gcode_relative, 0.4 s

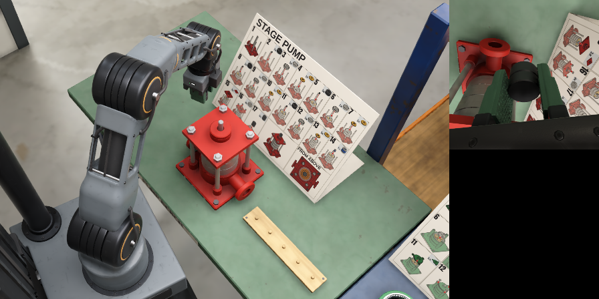R 422 288 172, 0 2 -100, 82 57 1, 31. Base. Camera 45 -479 1254, 27 46 -85, 88 -48 2

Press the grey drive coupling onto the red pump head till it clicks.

G91 G1 X-10.0 Y-59.7 Z86.1 A0.0 B-0.3 C11.1 S0.3
